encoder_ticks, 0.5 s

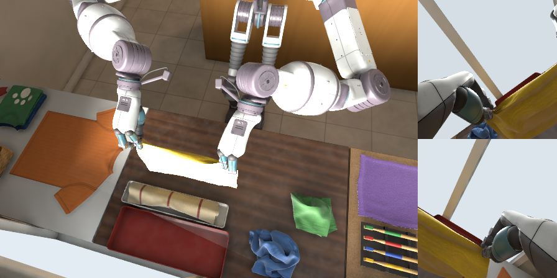R joints 115 55 -81 108 48 -67 60, 834 -231 1102, 25 0 -97, 97 0 25, 0, tips 21 48 154, 31 62 155, 6 59 154. L joints 93 30 -51 106 31 -88 49, 835 57 1101, 26 -1 -97, -96 7 -26, 0, tips 20 -46 154, 30 -62 155, 4 -60 154. Torso joints 435. Base. Camera 1101 118 1812, -42 -17 -89, -26 96 -7
3361,2673,1127,3281,2597,1282,2726,0,21,48,154,31,62,155,6,59,154,3103,2391,1464,3258,2400,1045,2609,0,20,-46,154,30,-62,155,4,-60,154,435,0,0,2048

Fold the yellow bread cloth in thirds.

3361,2673,1127,3281,2597,1282,2727,0,25,82,140,28,42,145,7,51,149,3103,2391,1464,3258,2400,1045,2609,0,25,-79,140,28,-41,146,6,-51,149,435,0,0,2048
